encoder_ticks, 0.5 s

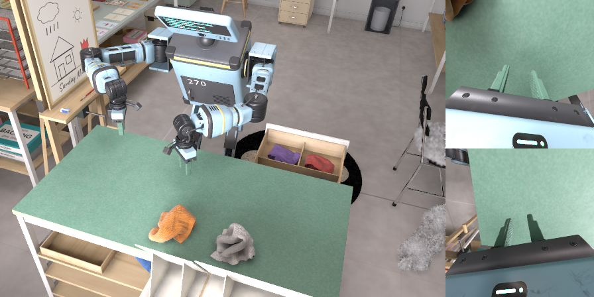R joints 123 50 -90 104 -86 93 123, 508 -256 941, -1 0 -100, 94 35 -1, 31. L joints 118 13 -88 63 88 -91 7, 619 77 908, 1 0 -100, -69 -73 0, 43. Torso joints 386. Base. Camera 1787 541 2019, -75 -20 -63, -29 96 4
3446,2614,1022,3228,1067,3104,3452,31,3385,2191,1044,2766,3052,1016,2130,43,386,0,0,2048

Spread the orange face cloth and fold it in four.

3446,2614,1022,3228,1067,3103,3451,31,3380,2073,1048,2575,3043,1019,2017,44,386,0,0,2048
